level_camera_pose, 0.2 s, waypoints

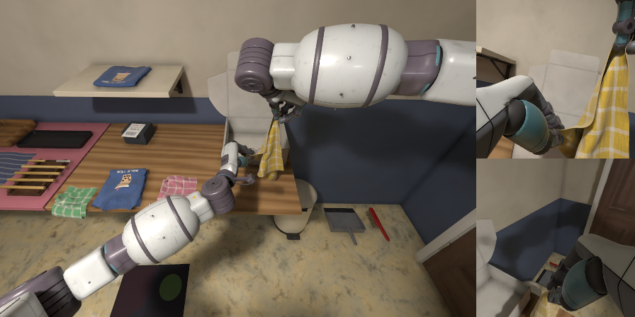R 134 361 588, -7 91 41, 99 1 15, 0, tips 21 48 154, 30 63 155, 6 60 155. L 43 540 600, 58 53 62, 40 48 -78, 0, tips 20 -47 154, 30 -61 154, 5 -59 153. Base. Head 0 43. Camera 1504, 0 68 73, 100 0 0
R534590397493591541599501515000t500500500i500500500m500500500 L511635400558553562540548422000t500500500i500500500m500500500 B500500500 E500500

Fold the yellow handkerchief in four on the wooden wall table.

R535591395492590543599501516000t502517494i499488495m500496498 L509633401557556560529555422000t503483494i499509497m501502499 E499500
